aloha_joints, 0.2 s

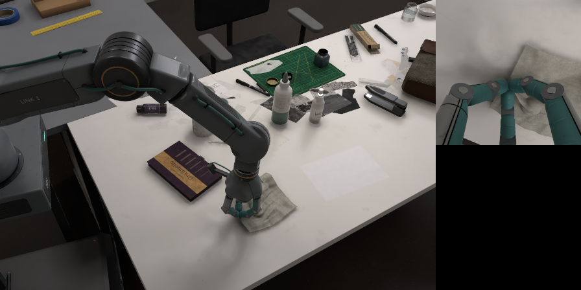R joints 19 66 69 -18 56 -46, 630 -205 764, -7 -2 -100, 97 24 -7, 1, tips 0 -9 144, 8 4 143, -7 3 143. Torso joints 519. Camera 373 -811 1683, 22 66 -71, 95 -31 0
[0.330, 1.146, 1.211, -0.311, 0.984, -0.796, 0.01, 0.000, -0.009, 0.144, 0.008, 0.004, 0.143, -0.007, 0.003, 0.143, 0.519]

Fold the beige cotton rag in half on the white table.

[0.339, 1.095, 1.267, -0.311, 0.980, -0.803, 0.00, 0.000, -0.002, 0.140, -0.001, -0.001, 0.137, 0.002, -0.001, 0.138, 0.519]
